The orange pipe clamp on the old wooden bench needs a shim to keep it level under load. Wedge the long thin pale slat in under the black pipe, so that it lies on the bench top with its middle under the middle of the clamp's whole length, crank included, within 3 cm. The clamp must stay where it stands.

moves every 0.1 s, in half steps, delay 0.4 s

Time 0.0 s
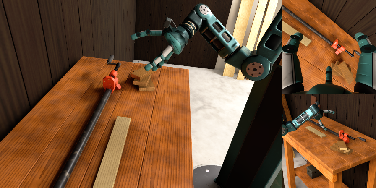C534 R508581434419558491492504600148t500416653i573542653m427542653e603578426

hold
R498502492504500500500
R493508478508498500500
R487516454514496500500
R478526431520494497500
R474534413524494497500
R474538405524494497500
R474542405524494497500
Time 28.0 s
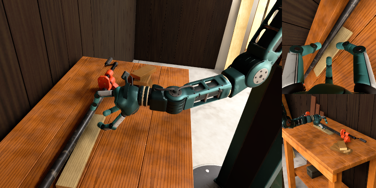C534 R473614392425565511565576491046t500468651i526515650m473516650e588574407

R493476550497502478500
R491480554497502476500
R491490556497502476500
R491502558497502476500
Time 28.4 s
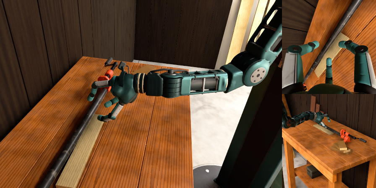C534 R472609398432573512572569489063t500460652i534520652m466520652e587574409

R491516556497502476500
R493524552497502478500
R495528544498502482500
R495530536498502484500
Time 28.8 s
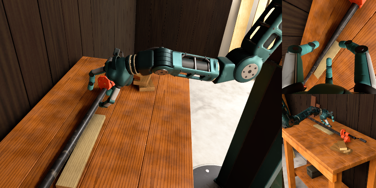C534 R471605410445583511582556486063t500460652i534520653m466520652e582572412

R497526524498502488500
R498520514498502492500
R498510506
R500504502500500500500
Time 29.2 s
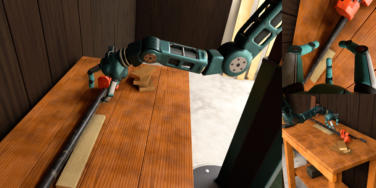C534 R470610421459591509589542484063t500460652i534520653m466520652e575569416

hold
hold
R496502500t500497500i503501500m497502500
R492508500
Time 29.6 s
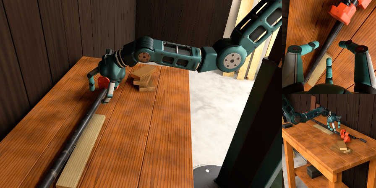C534 R469614424465593509592536482063t500460652i534520653m466520652e572567417

R486516502
R482522504
R482526504
R486530502
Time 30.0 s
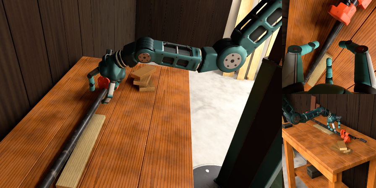C534 R469615425465593509592536482064t500459652i535520653m465520652e572567417

R488532500
R490530500
R490522502
R492512502
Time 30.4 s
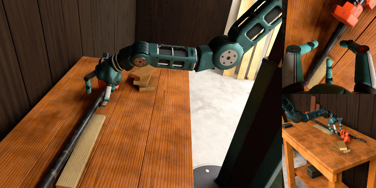C534 R466620425465593509592536482069t500457652i537521652m463521652e567564418

R496506500
hold
hold
hold
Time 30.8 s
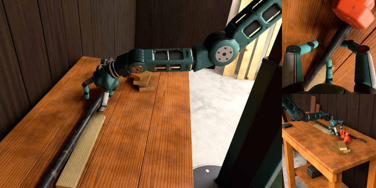C534 R464625426465593509592536482070t500457652i537521652m462522652e564562418

Rt500519501i487492500m499500500
Rt500518501
Rt500528493i486492500m503498500
Rt500535480i503502499m514492500
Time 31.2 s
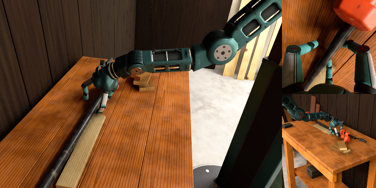C534 R463626426465593509592536482070t500457652i537521652m462522652e563562418

Rt500533479i492495498
R500498500t500530475i487493496m513492499
Rt500529475i483490496m515491498
Rt500529474m516491497
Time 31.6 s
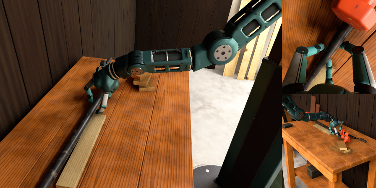C534 R464626426465593509592536482047t500481650i528516654m463521652e563562418

hold
Rt500528476i485491496m515491497
Rm514491497
hold
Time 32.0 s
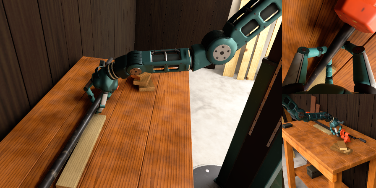C534 R463627426465593508592536482041t500487646i530518654m467519654e563562418

hold
R502492500
R502490500
R502482500504500500500
R504472500
R504462498506500504500
R508454498
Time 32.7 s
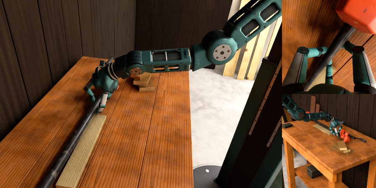C534 R463627426466594508592535482041t500487646i530518654m468519655e563561418

R520458495504502504500
R532468495502504504500
R538476493500506506500
R542472491500508506500
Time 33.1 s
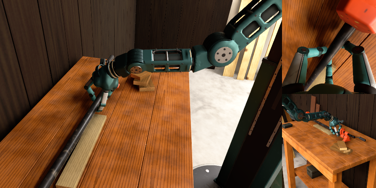C534 R464624425466593511592536482041t500487646i531518655m468519655e565563417

R542476489500508504500
R538478489500506504500
R536488489498506502500
R530490491498506502500
